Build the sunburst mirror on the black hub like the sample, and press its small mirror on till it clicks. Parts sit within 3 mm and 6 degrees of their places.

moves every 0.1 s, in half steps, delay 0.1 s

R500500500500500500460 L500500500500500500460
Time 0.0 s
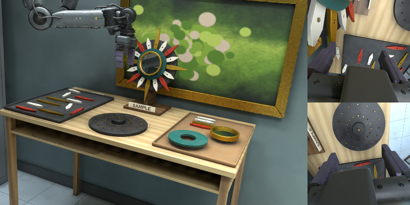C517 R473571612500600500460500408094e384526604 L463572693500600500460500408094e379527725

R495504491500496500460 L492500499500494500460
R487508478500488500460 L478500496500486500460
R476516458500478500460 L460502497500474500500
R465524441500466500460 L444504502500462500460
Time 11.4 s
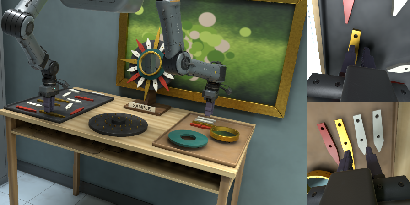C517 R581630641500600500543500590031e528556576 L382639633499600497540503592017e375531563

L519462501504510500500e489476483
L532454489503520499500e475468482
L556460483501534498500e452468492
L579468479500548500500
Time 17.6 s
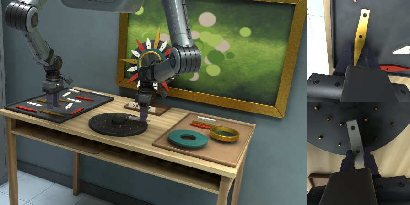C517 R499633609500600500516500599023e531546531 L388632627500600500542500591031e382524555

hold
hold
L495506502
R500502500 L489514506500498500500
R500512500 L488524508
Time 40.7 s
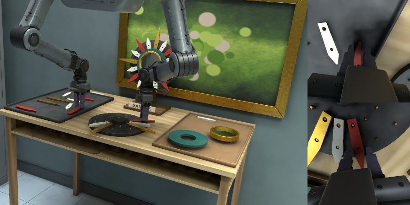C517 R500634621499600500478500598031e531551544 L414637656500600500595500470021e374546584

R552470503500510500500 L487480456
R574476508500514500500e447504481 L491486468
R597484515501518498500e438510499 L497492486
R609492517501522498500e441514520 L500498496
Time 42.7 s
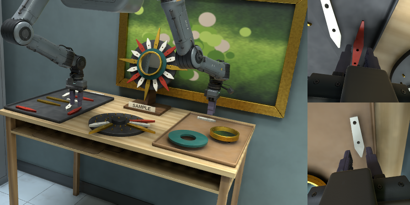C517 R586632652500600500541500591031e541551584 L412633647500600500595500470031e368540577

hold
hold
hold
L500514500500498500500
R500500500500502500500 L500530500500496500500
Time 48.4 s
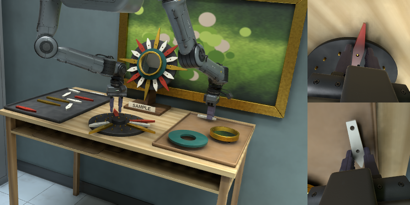C517 R586638652500600500542500591023e543550585 L463636643500600500597500523031e386556607

R445464465500508500500 L461472545500490500500
R426470452499512502500e411532454 L448478561500486500500
R410482439499514502500e398528443 L435486578500484500500
R398490432500516500500e397518429 L426492589499482502500
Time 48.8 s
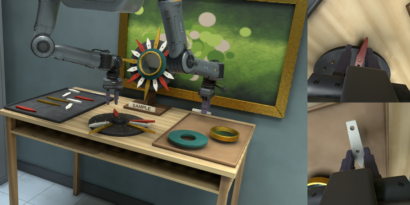C517 R575629646500600500547500588023e529556577 L455628653501600500595499531031e382556607

R392496430498516499500 L423496592499480502500
R394500431499516502500 L424500595500480500500
R394502431499516502500 L425502593500480500500
R394502431500516500500 L425500593502480501500
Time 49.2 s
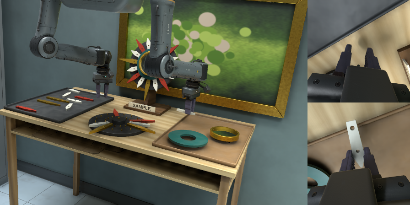C517 R552627631500600500557500582023e508558559 L439627673500600499590500544031e387556604

R393502432500516500500 L426498596502480501500
R395500433499516502500 L427500594502480501500
R395500433499516502500 L426500596502480501500
R395502433502516501500 L424500595500480500500
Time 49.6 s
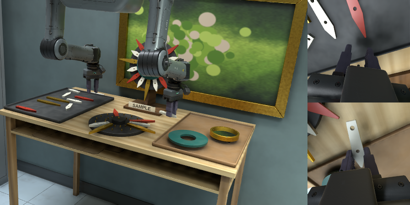C517 R529627616501600500567500574023e504551535 L422627694500600500582500558031e396558610

R393502432502514501500 L425500593500480500500
R395502433499514502500 L427500594502480501500
R402506438499514502500 L424498595501480503500
R413514447500512500500 L422498594499480502500
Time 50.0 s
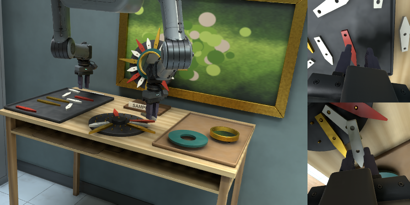C517 R505627601500600500575500566023e525540520 L406628715501600500572500570031e401558627

R432522454500510500500e549500528 L432502587500482500500
R447526464499508502500e514506518 L440508575502484501500
R463522475e503508514 L450516558502488501500
R484516487500502500500e501506509 L463520546502490501500
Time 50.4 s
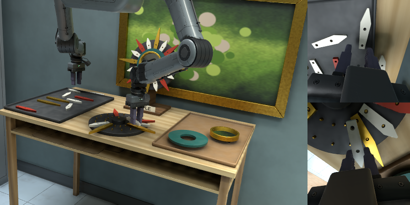C517 R490632591500600500580500559023e538539525 L391628734500600500562500579031e400554647

R493512495 L479514531502494501500
R496510499 L488510515500496500500
R500506500 L494506504
R500502500
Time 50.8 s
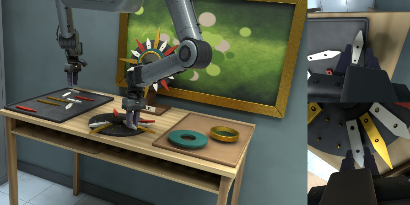C517 R487635589500600500581500559023e538540526 L385632741501600500557500582031e399551656

hold
R500500500
L503502497500500500492
L527506480
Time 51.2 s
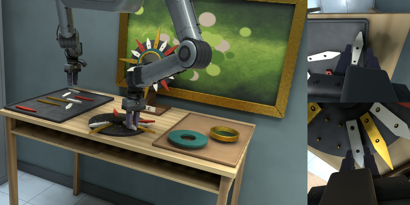C517 R487635589500600500581500559023e537540526 L385632741501600500557500582031e399551657

L551512464
L557520460
L543526467
L523528485
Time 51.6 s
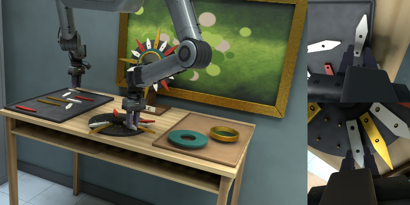C517 R488635589500600500581500559023e537540526 L393635735501600500557500582023e403553650

L509528495
L499520502
L498514499
L500508500
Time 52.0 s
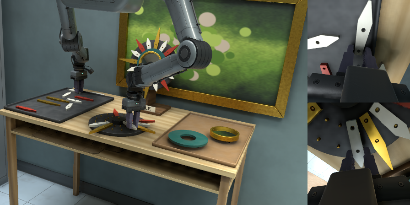C517 R487635589500600500581500559023e537540526 L396640733501600500557500582023e405553650

hold
hold
L498500499502500501487
L498500499
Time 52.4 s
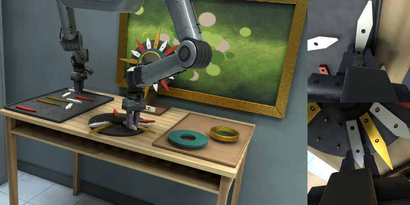C517 R487635589500600500581500559023e537540526 L396641733501600500557500582023e405553650

hold
hold
hold
hold
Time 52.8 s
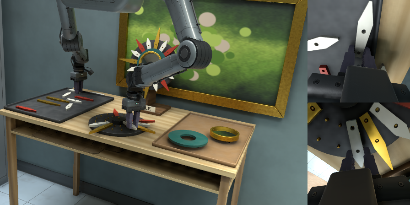C517 R487635589500600500581500559023e537540526 L396641733500600501557499582020e405553650

hold
R500504500500502500500 L500500500499500502492
R500508500
R500512500500502500500 L495500491
R501514498 L489498485
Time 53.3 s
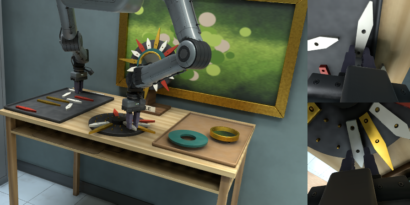C517 R487636590500600500581500558023e537540526 L396641733500600500557500582017e404553650

R499514497 L486500480
R500512500500500500510 L489500483499500497510
R499506502500500500508 L495500491498500499506
R500502500
